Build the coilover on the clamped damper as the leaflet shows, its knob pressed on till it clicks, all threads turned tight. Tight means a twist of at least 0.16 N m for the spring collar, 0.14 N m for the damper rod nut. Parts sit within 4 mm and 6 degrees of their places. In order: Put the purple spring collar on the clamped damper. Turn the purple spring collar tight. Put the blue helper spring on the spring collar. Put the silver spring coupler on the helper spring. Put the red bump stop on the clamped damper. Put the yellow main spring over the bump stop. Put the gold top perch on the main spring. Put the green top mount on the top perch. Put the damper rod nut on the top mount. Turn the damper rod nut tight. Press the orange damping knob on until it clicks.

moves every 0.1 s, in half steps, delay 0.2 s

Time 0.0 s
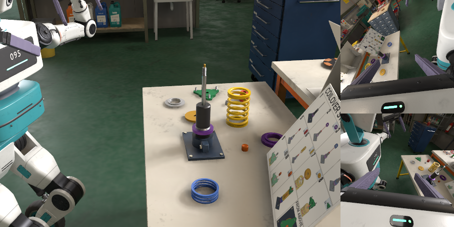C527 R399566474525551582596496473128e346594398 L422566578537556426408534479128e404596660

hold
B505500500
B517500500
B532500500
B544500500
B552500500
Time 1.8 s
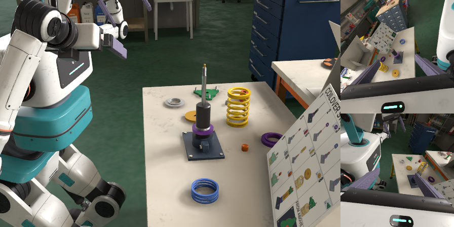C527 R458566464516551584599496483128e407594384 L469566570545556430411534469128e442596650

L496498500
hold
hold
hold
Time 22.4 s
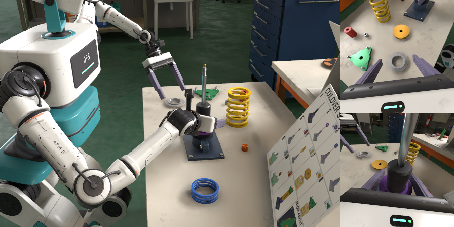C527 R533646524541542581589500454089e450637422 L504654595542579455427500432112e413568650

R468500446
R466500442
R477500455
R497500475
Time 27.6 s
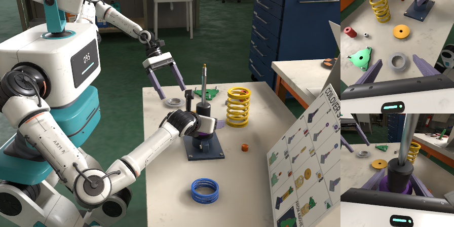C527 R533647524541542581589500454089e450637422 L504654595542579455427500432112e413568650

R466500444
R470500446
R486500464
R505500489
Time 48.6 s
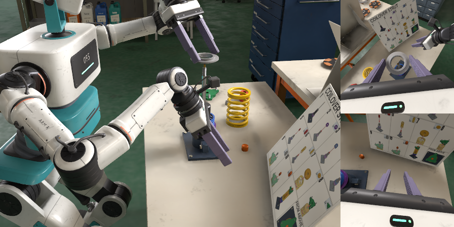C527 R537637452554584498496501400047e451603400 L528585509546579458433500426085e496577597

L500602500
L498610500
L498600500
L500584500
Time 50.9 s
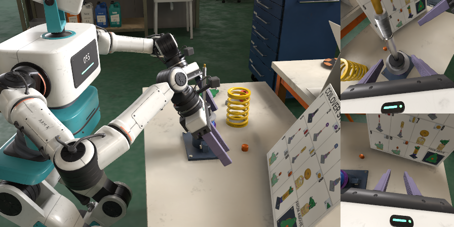C527 R537637452554584498496501400047e451603400 L528635509546579458433500426102e491606608

L485478526
L478474548500498500500
L480478572500492500500
L487484593500488502466
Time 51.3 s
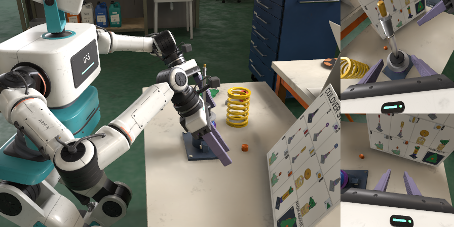C527 R537637452554584498496501400047e451603400 L526632512546579458433500426102e490604611

L504494607500484502500
L519504615502478502500
L535512615502474502500
L550516608502474500500
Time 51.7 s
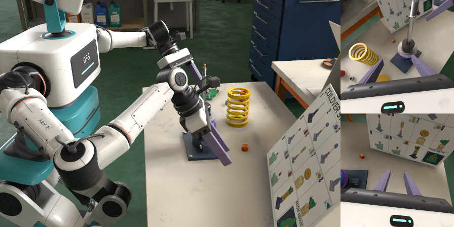C527 R537637452554584498496501400047e451603400 L523629531549578462439499420102e479601627

L561522604502472500500
L567524600500470500500e458488531
L573526597500470500500e471490521
L578528594502470500500
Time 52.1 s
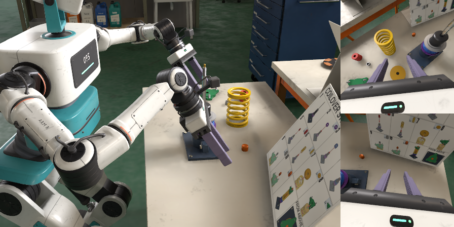C527 R536637452554584498496501400047e451603400 L534632556555579473457499410068e466599639

L581530586502472500500
L583532580502474500500
L588532577500476500500
L588534573500478500500
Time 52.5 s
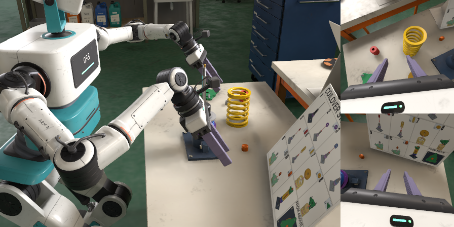C527 R537637452554584498496501400047e451603400 L551638577559580486478499402068e462599642

L583532564502482498500
L576530555502488498500
L558522539
L538512522500498498500
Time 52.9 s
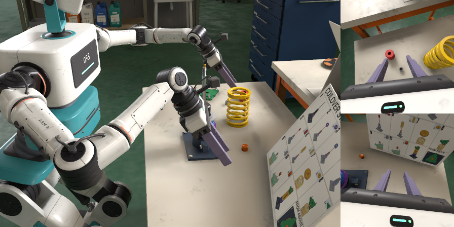C527 R537637452554584498496500400047e451603400 L570646593560580496494499400068e468602637

L517504510
L506500501
hold
hold
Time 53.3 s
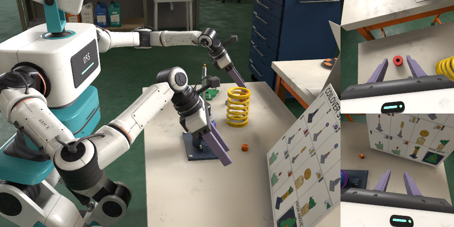C527 R537637452554584498496500400047e451603400 L579649599560580498497500400068e471604634

hold
hold
L502510498
L508518499
L512530499
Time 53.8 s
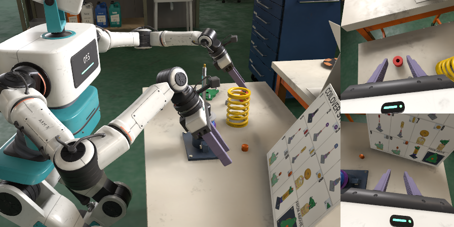C527 R537637452554584498496501400047e451603400 L579649599560580498497500400068e472604634

L512538499
L508538497
L506530499
L502522500
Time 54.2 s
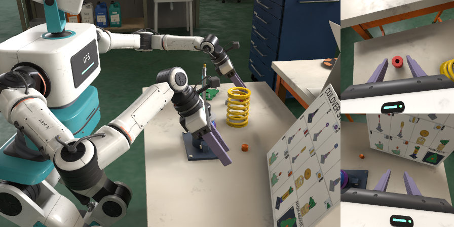C527 R537637452554584498496500400047e451603400 L582656599560580498497500400068e473606632

L502512500
L500506500
hold
hold
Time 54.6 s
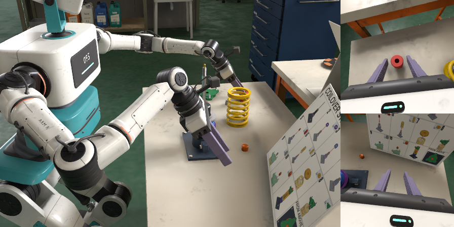C527 R537637452554584498496500400047e451603400 L582661599560580498497500400068e473608631

hold
L500500500500500500463
hold
hold
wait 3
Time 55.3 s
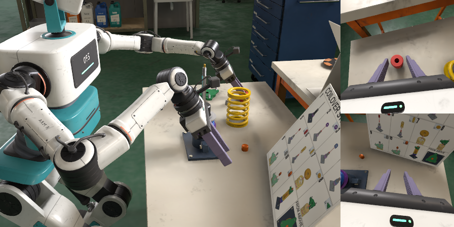C527 R537637452554584498496501400047e451603400 L582661599560580498497500400053e473608631

L498494498
L496488498
L491470491
L480450478500504500500
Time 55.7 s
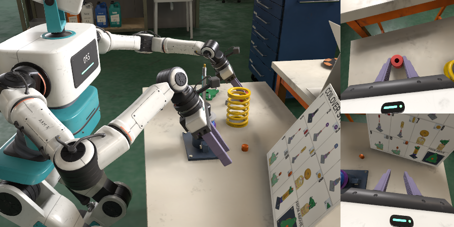C527 R537637452554584498496500400047e451603400 L582660599560580498497500400041e473608631

L468432464500506500500
L453424450500508502500e494470513
L445420439500512502500
L441422433500516502500
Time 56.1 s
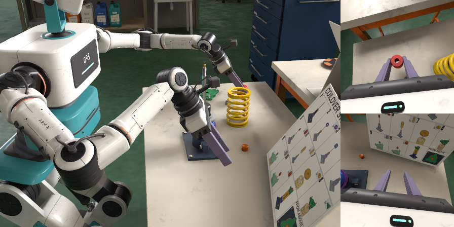C527 R537637452554584498496500400047e451603400 L578650594561579497495500400041e472605633

L438426428500516502500
L436428426500516502500
L436428426500518500500
L436430426500520500500
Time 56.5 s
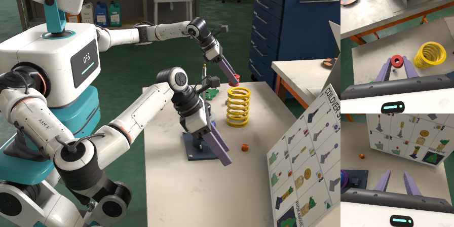C527 R537637452554584498496500400047e451603400 L565633580560580491484500401041e471599635

L436432424500520502500
L435430420500520502500
L435432420500520502500
L437434420500518502500
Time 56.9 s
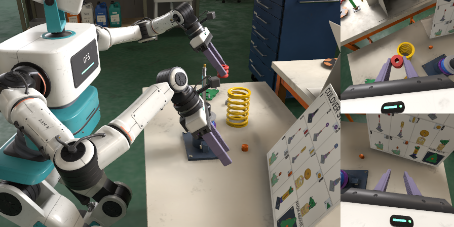C527 R537637452554584498496500400047e451603400 L550617563558580482470500404041e475595633

L437434420500518500500e539462456
L437434418500518500500
L437438416498516502500e536452446
L441440415498514502500e528434445
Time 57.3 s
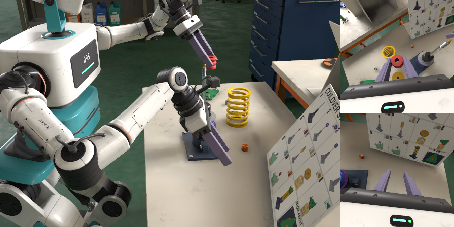C527 R537637452554584498496500400047e451602400 L536602546555580475457501410041e483589624

L445444417500510500500e518420450
L453452422500508500500e517432440
L465464436e512450447
L479478453e502458468
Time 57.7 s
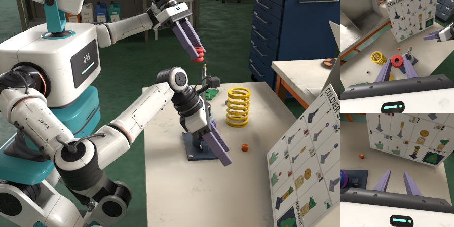C527 R537637452554584498496500400047e451603400 L522589527551580469448500414041e490574611

L491488473e498472486
L497496490e498490498
Le498498504
hold
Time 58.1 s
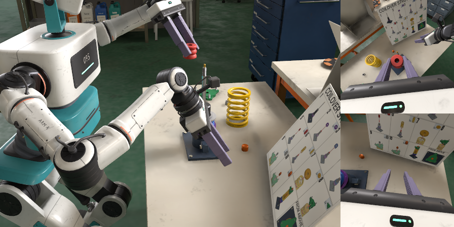C527 R536636452554584498496500400047e451603400 L517583516551580468447500415041e491565603

hold
L506500497
L515502492
L526504485
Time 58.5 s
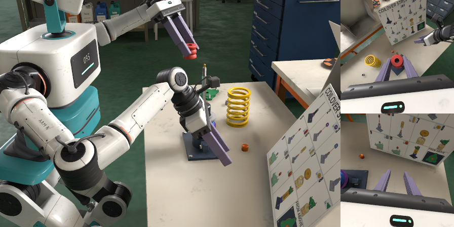C527 R537637452554584498496501400047e451603400 L517583516551580468447500415041e491564603

L535506478
L537508476
L533510480
L522514486
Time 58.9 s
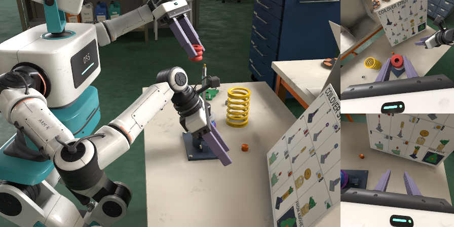C527 R537637452554584498496500400047e451603400 L522584513550580468447500415041e492565600

L513518491
L506524497
L502528500
L500534500
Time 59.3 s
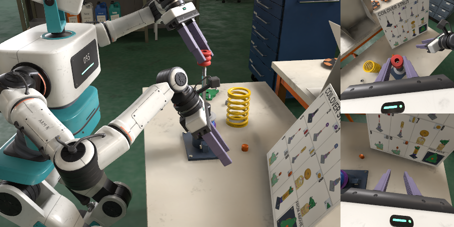C527 R537637452554584498496500400047e451603400 L528587509550580468447500415041e494567598

L500540500
L500552500
L498564500
L500572502
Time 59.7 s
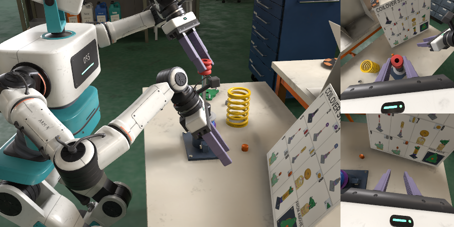C527 R537637452554584498496501400047e451603400 L528595509551580468447500415041e494571599

L500576500
L498570500
L500556500
L500538500
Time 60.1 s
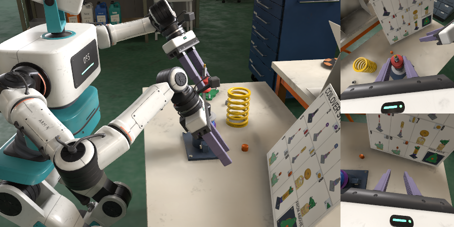C527 R537637452554584498496501400047e451603400 L528611509551580468447500415041e495579602

L500524502
L500512500
L500508500
hold
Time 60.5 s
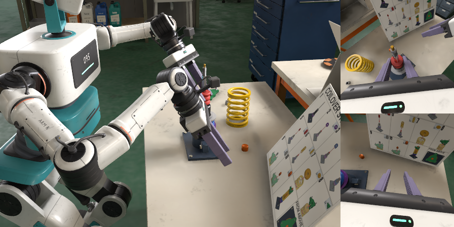C527 R537637452554584498496501400047e451603400 L528620509551580468447500415041e495584604

hold
L500502500500500500517
hold
hold
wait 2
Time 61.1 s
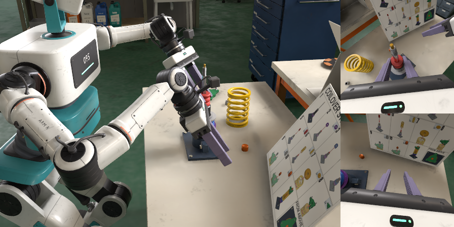C527 R536637452554584498496500400047e451603400 L528621509551580468447500415041e495585604

hold
L498498500
L494492503
L487484509
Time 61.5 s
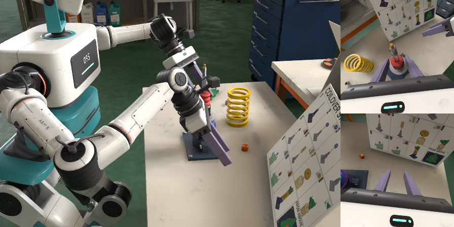C527 R537637452554584498496501400047e451603400 L528621509551580468447500415058e495585604

L478472518
L470460531500500500540
L476456552502496502540
L492460570502494502540
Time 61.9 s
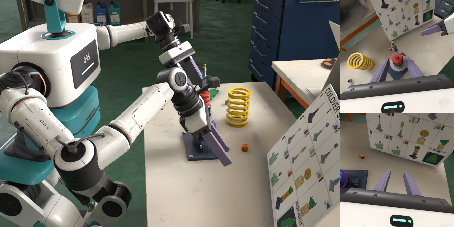C527 R537637452554584498496501400047e451603400 L524616512551580468447500415058e494583606

L525476581500492502540e462490564
L558494589500488502540
L583512582502486502522
L598528572502486500500
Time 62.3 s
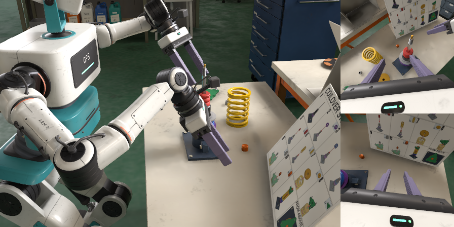C527 R536636452554584498496501400047e451603400 L526609528552580471451500413101e488580617

L606538562502486500500
L606546557502486500500
L598552543500490500500
L585550530500492498500
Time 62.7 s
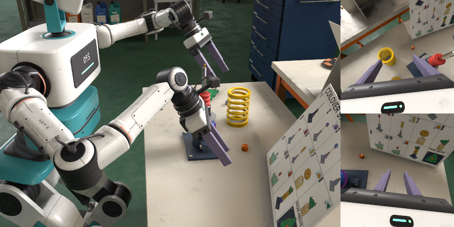C527 R536637452554584498496501400047e451603400 L548616544553581477461500408112e483585624

L562540517
L538528506500498498500
L516514500
L504504498
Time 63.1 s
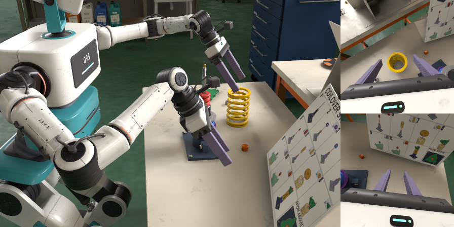C527 R537637452554584498496500400047e451603400 L564626550554582480465500406112e484589623

hold
hold
L502512498
L506526497
L511544495
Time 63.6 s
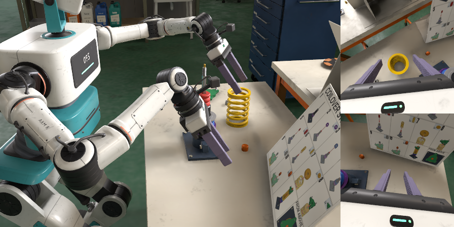C527 R537637452554584498496500400047e451603400 L565627550555581480465500406112e485590622

L513558495
L510556497
L504548496
L502532498e500508498
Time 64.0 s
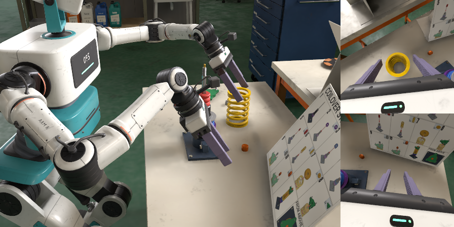C527 R537637452554584498496501400047e451603400 L568636549555581480465500406112e485594621

L502518500e500500500
L500508500
hold
hold
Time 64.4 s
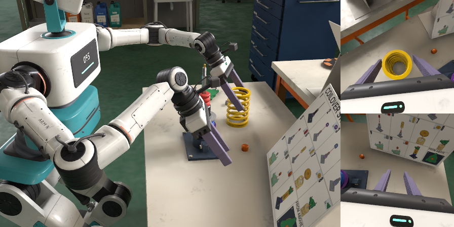C527 R537637452554584498496501400047e451602400 L568644549555581480465500406112e485596621

hold
L500500502500500500460
L500500502500500500460
L500500500500500500460
L500500500500500500463
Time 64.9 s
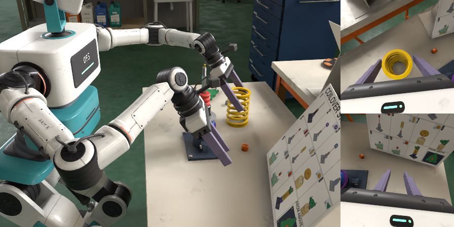C527 R537637452554584498496501400047e451603400 L568644549555581480465500406112e485596621

hold
L500500500
L500496498
L498488498
L495464493
L492432485500502500500
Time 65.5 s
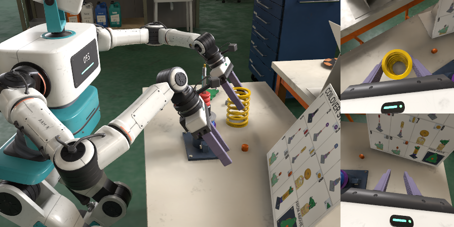C527 R537637452554584498496500400047e451603400 L568644549555581480465500406084e485596621

L487402476
L479386471500504500500
L475378469500508498500
L474378467498508498500
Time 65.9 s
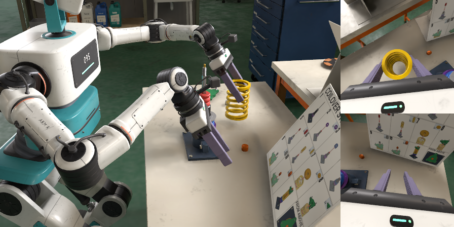C527 R537637452554584498496500400047e451603400 L566632546554582480465500407084e486592619

L474380465498508500500
L472380463500508500500e512440467
L470382462500508498500e508438467
L466386460500510498500e506442462
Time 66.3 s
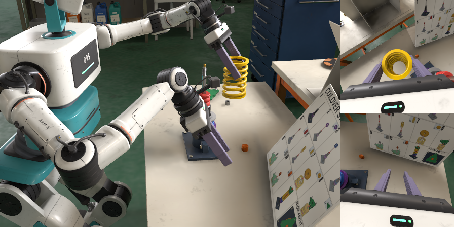C527 R537637452554584498496500400047e451603400 L561607539552582476459500409084e490581614

L463392455498510498500e505444458
L457396451498508498500e501442454
L448406446500508500500e500446450
L437422438500508500500e498450451
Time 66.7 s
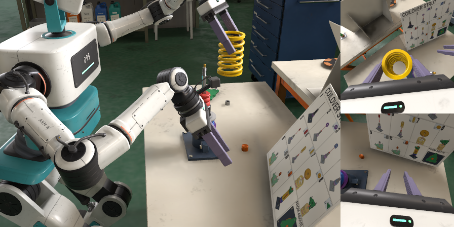C527 R537637452554584498496500400047e451603400 L554583530551582473453500412084e491568605

L431446434e495460459
L431472436500504498500e496472463
L442490447e499486470
L458498465e500492482
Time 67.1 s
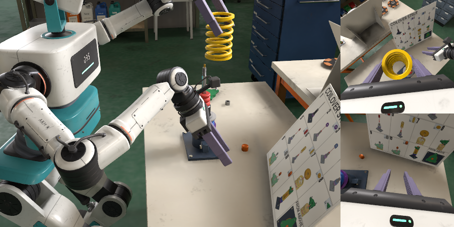C527 R537637452554584498496500400047e451602400 L540566516549582470448500414084e491557594

L476500481e499494492
Le498498500
hold
hold
